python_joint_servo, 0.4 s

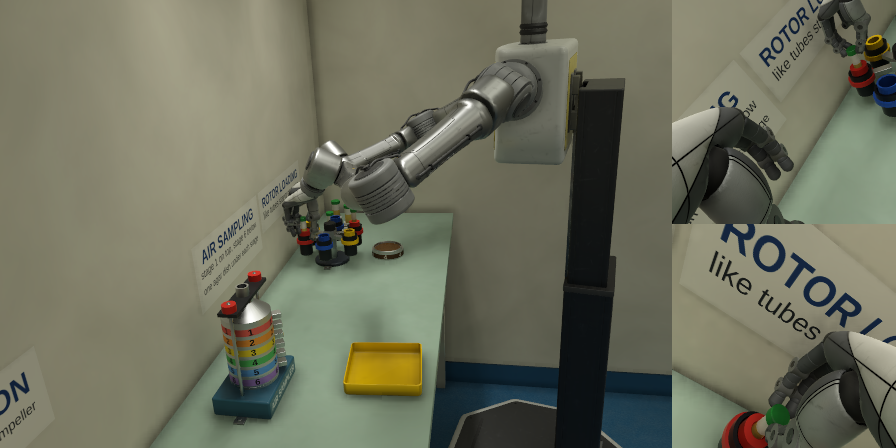R joints 58 19 -70 72 27 -60 67, 758 9 993, 1 1 -100, 99 14 1, 14, tips 16 36 133, 26 67 135, 6 66 134, -11 46 61. L joints 32 64 -52 120 35 -58 51, 600 278 1051, 0 -1 -100, -96 28 0, 49, tips 13 -18 134, 25 -83 135, 7 -84 136, -11 -43 71. Torso joints 924. Base. Camera -153 1537 1589, 43 -84 -33, -90 -44 -8
right.servo_j([1.017, 0.334, -1.226, 1.252, 0.478, -1.054, 1.163])
right.gripper.move(0.014)
right.move_thumb(0.016, 0.036, 0.133)
right.move_index(0.026, 0.067, 0.135)
right.move_middle(0.006, 0.066, 0.134)
right.move_ring(-0.011, 0.046, 0.061)
left.servo_j([0.556, 1.116, -0.909, 2.096, 0.603, -1.007, 0.895])
left.gripper.move(0.049)
left.move_thumb(0.013, -0.018, 0.134)
left.move_index(0.025, -0.083, 0.135)
left.move_middle(0.007, -0.084, 0.136)
left.move_ring(-0.011, -0.043, 0.071)
torso.move(0.924)
base.move(0.000, 0.000, 0.000)

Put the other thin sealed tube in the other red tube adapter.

right.servo_j([1.022, 0.342, -1.220, 1.268, 0.485, -1.070, 1.160])
right.gripper.move(0.017)
right.move_thumb(0.016, 0.034, 0.133)
right.move_index(0.026, 0.068, 0.135)
right.move_middle(0.006, 0.068, 0.134)
right.move_ring(-0.011, 0.045, 0.061)
left.servo_j([0.555, 1.116, -0.908, 2.097, 0.603, -1.007, 0.895])
left.move_index(0.025, -0.084, 0.136)
